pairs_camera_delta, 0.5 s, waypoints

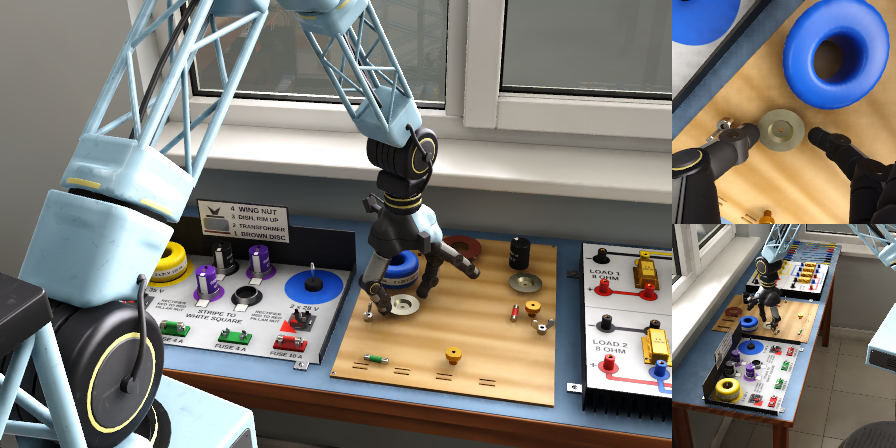R 116 120 1356, 6 85 53, 86 -31 41, 54, tips 0 -40 176, 30 125 157, 0 38 178, -30 124 157. Base. Camera 841, -4 -85 -52

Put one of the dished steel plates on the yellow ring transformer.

position x=+0 y=+0 z=+0 rotation rx=+0.1 ry=+0.0 rz=+0.0 grip=-25 thumb thumb_x=+0 thumb_y=+13 thumb_z=+0 index index_x=+0 index_y=+0 index_z=+0 middle middle_x=+0 middle_y=-14 middle_z=+0 ring ring_x=+0 ring_y=+0 ring_z=+0 | base forward=+0 left=+0 turn_left=+0.0
